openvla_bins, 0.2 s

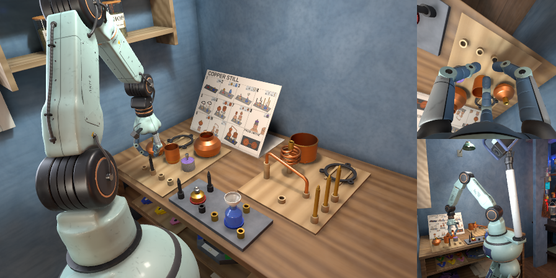R -205 45 1105, 8 87 48, -71 -29 65, 25, tips 0 -21 146, 18 10 146, -18 10 146. Base. Camera 1472, -8 -87 -49

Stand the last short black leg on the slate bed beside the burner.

117 125 143 127 123 125 46 128 128 128 128 128 128 128 128 128 128 128 128
